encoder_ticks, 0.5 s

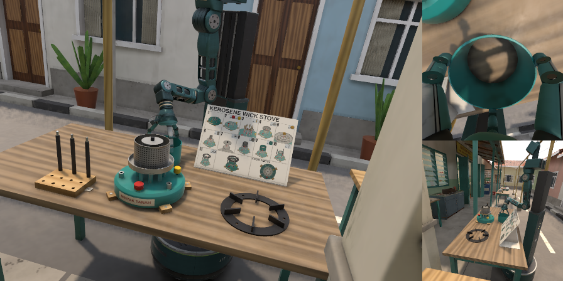R joints 1 -14 119 39 -92 110, 311 66 91, 0 0 -100, -26 -97 0, 148, tips 0 -86 151, 75 43 152, -74 43 152. Torso joints 775. Base. Camera 997 1070 595, -65 -67 -36, -74 66 12
2054,1888,3398,2486,997,3305,148,0,-86,151,75,43,152,-74,43,152,775,0,0,2048

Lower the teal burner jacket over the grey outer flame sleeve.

2051,1897,3450,2485,955,3348,135,0,-59,158,40,23,158,-39,22,158,775,0,0,2048
